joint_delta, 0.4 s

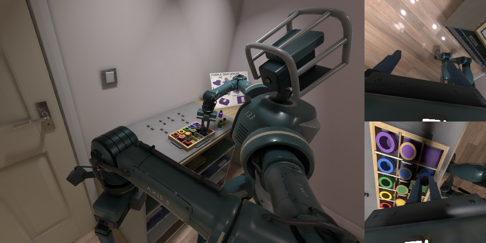R joints 83 76 -93 139 -98 85 -28, 294 -266 79, -1 0 -100, -100 -3 1, 18. L joints -8 108 17 103 110 -93 17, 375 450 246, 0 0 -100, 0 -100 0, 110. Torso joints 355. Base. Camera 221 643 650, 20 -84 -51, -96 -28 8

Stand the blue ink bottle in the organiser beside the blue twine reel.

R504500485495496490496515 B500500500
